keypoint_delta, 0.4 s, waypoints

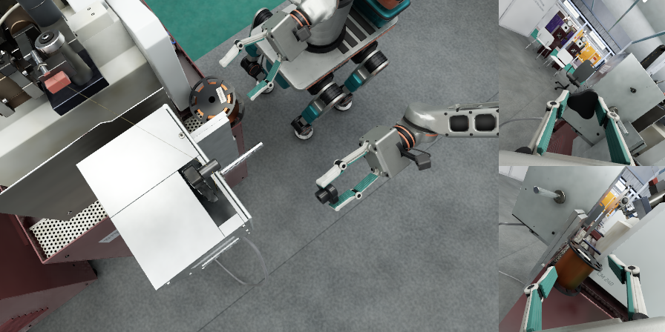R -40 718 399, -74 24 -62, -54 -77 35, 104. L 164 687 112, -80 0 -60, -50 -56 66, 54. Camera 1578, -2 97 24, 100 2 0

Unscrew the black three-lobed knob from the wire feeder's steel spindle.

R504506495507446465482555550 L500500500505505494496494506
